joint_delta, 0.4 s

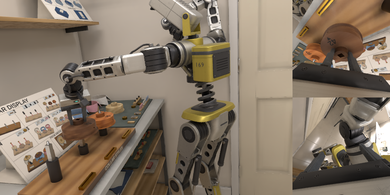R joints 163 20 -139 117 -4 108 144, 176 -161 393, -72 -24 -64, -69 19 70, 110. L joints 84 138 -89 96 113 -74 -59, 124 624 178, 37 -9 -93, 24 97 0, 41. Torso joints 452. Base. Camera -732 933 467, 76 -59 -26, -63 -77 -11

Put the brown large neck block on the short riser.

R500501499501499500500500 L532491409497476565479490 B500500500
